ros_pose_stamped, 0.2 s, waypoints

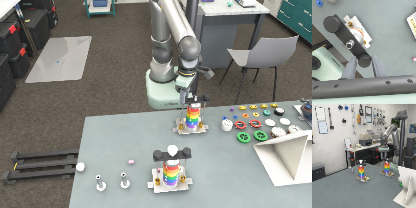R 4 445 200, 0 0 -100, 52 85 0, 34. Camera 188 1133 789, -7 -74 -66, -100 10 0
pose: {position: {x: 0.0043, y: 0.4449, z: 0.1999}, orientation: {x: 0.271, y: 0.963, z: 0.000, w: 0.002}}
gripper: {position: 0.0345}

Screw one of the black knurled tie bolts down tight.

pose: {position: {x: 0.0048, y: 0.4445, z: 0.2004}, orientation: {x: 0.251, y: 0.968, z: 0.000, w: 0.002}}
